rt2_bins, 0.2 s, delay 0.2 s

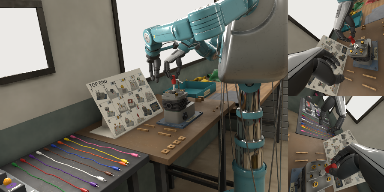R 357 110 246, 4 3 -100, 87 50 5, 11, tips 15 32 124, 23 59 126, 6 58 126. L 390 270 272, 0 0 -100, -57 82 0, 29, tips 16 -25 124, 24 -69 125, 6 -68 125. Base. Camera -13 1304 498, 40 -88 -26, -92 -39 -10

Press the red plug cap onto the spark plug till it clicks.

0 129 128 125 128 128 128 255 128 128 128 128 128 128 128 128 128 128 128 128 128 128 128 178 128 128 128 128 128 128 128 128 128 128 128 128
